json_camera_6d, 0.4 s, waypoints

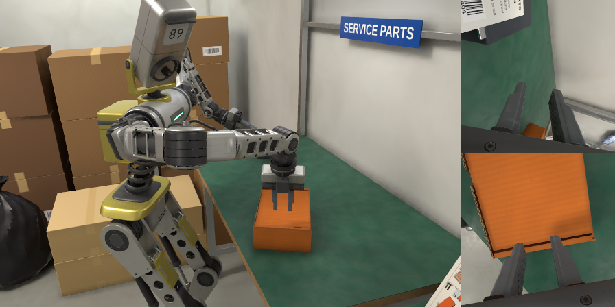R 145 144 1062, 6 85 52, 99 3 -16, 30. L 92 -94 1651, 87 47 -17, 29 -76 -58, 28. Base. Camera 1469, -4 -93 -37
{"right": {"position": [0.145, 0.144, 1.062], "rotation": [0.150, -0.524, 0.838, 0.987, 0.025, -0.161], "gripper": 0.030}, "left": {"position": [0.092, -0.094, 1.651], "rotation": [0.403, -0.455, 0.794, 0.293, -0.758, -0.583], "gripper": 0.028}, "base": [0.000, 0.000, 0.000]}

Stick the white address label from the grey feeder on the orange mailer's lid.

{"right": {"position": [0.145, 0.145, 1.062], "rotation": [0.151, -0.523, 0.839, 0.987, 0.025, -0.161], "gripper": 0.030}, "left": {"position": [0.053, -0.107, 1.743], "rotation": [0.182, -0.374, 0.909, 0.228, -0.883, -0.409], "gripper": 0.028}, "base": [0.000, 0.000, 0.000]}
